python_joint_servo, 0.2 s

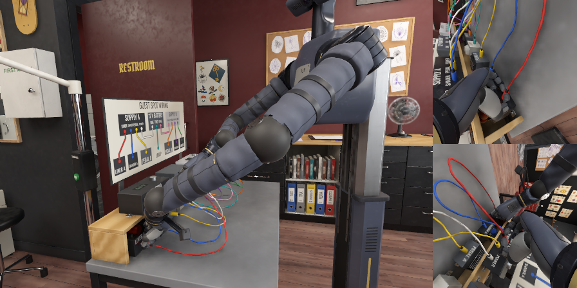R joints 52 15 -88 97 7 -64 1, 531 47 162, 66 -33 -67, 28 94 -19, 1, tips 17 35 106, 18 57 108, 6 45 64, -10 42 57, -22 42 51. L joints 52 25 -83 45 -61 36 45, 639 161 23, 61 -5 -79, 31 93 19, 1, tips 20 -35 108, 19 -56 108, 6 -45 63, -10 -43 56, -22 -42 51. Torso joints 852. Base. Camera 420 817 435, -1 -99 -16, -100 1 -3
right.servo_j([0.910, 0.264, -1.536, 1.689, 0.116, -1.122, 0.009])
right.gripper.move(0.001)
right.move_thumb(0.017, 0.035, 0.106)
right.move_index(0.018, 0.057, 0.108)
right.move_middle(0.006, 0.045, 0.064)
right.move_ring(-0.010, 0.042, 0.057)
right.move_little(-0.022, 0.042, 0.051)
left.servo_j([0.912, 0.439, -1.446, 0.789, -1.063, 0.622, 0.781])
left.gripper.move(0.001)
left.move_thumb(0.020, -0.035, 0.108)
left.move_index(0.019, -0.056, 0.108)
left.move_middle(0.006, -0.045, 0.063)
left.move_ring(-0.010, -0.043, 0.056)
left.move_little(-0.022, -0.042, 0.051)
torso.move(0.852)
base.move(0.000, 0.000, 0.000)

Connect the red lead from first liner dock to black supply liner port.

right.servo_j([0.911, 0.263, -1.535, 1.683, 0.119, -1.117, 0.007])
right.gripper.move(0.000)
right.move_thumb(0.018, 0.040, 0.104)
right.move_index(0.019, 0.053, 0.106)
right.move_little(-0.021, 0.042, 0.051)
left.servo_j([0.873, 0.363, -1.281, 0.570, -0.911, 0.803, 0.558])
left.gripper.move(0.000)
left.move_thumb(0.021, -0.060, 0.089)
left.move_index(0.024, -0.035, 0.091)
left.move_ring(-0.011, -0.044, 0.056)
